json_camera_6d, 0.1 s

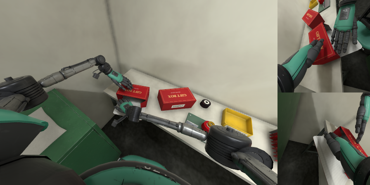R -93 144 639, -5 57 82, -53 -71 46, 30, tips 55 104 74, 27 143 97, 5 153 102, -17 144 98, -41 122 85. L -153 -32 676, -12 63 77, -99 -16 -3, 29, tips 56 -104 74, 27 -143 96, 4 -153 102, -17 -144 97, -40 -123 85. Base. Head 15 45. Camera 1355, -2 -66 -75
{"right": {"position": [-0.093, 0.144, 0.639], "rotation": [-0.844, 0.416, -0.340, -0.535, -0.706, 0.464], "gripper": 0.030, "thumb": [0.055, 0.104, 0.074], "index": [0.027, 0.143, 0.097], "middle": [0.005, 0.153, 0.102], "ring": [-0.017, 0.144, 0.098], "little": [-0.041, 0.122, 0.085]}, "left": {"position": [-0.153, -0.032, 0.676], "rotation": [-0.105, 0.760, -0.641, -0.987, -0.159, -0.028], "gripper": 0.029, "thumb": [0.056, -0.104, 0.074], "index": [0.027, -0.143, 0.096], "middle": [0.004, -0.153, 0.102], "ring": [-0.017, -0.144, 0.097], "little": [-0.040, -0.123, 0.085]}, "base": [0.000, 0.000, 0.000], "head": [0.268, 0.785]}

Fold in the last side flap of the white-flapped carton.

{"right": {"position": [-0.085, 0.133, 0.651], "rotation": [-0.845, 0.413, -0.340, -0.533, -0.705, 0.469], "gripper": 0.029, "thumb": [0.055, 0.104, 0.074], "index": [0.027, 0.143, 0.097], "middle": [0.005, 0.153, 0.102], "ring": [-0.018, 0.144, 0.099], "little": [-0.040, 0.122, 0.085]}, "left": {"position": [-0.157, -0.025, 0.683], "rotation": [-0.103, 0.750, -0.654, -0.977, -0.200, -0.076], "gripper": 0.014, "thumb": [0.056, -0.104, 0.074], "index": [0.027, -0.143, 0.096], "middle": [0.002, -0.136, 0.118], "ring": [-0.017, -0.145, 0.098], "little": [-0.040, -0.123, 0.085]}, "base": [0.000, 0.000, 0.000], "head": [0.267, 0.784]}
